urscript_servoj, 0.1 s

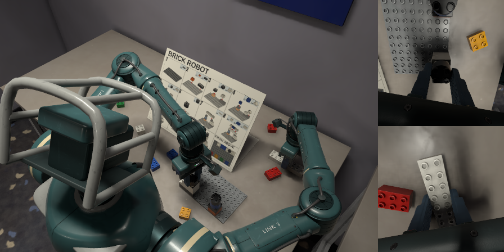R joints 94 31 -99 65 -84 85 -56, 585 -226 18, -1 -1 -100, 100 -1 -1, 31. L joints 109 9 -95 115 107 -80 -1, 287 -36 84, -1 -1 -100, -97 26 1, 30. Torso joints 261. Base. Camera -72 -341 856, 50 44 -74, 64 -76 -2
servoj([1.6381, 0.5395, -1.7336, 1.1275, -1.4647, 1.4888, -0.9814]) # right
rq_move(184) # right
servoj([1.8996, 0.1600, -1.6494, 2.0151, 1.8628, -1.4013, -0.0118]) # left
rq_move(185) # left
set_torso([0.261])
set_base([0.000, 0.000, 0.0000])

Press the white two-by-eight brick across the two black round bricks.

servoj([1.6358, 0.5379, -1.7341, 1.1238, -1.4646, 1.4876, -0.9833]) # right
rq_move(207) # right
servoj([1.8826, 0.1559, -1.6678, 2.0177, 1.8408, -1.3879, -0.0085]) # left
rq_move(207) # left
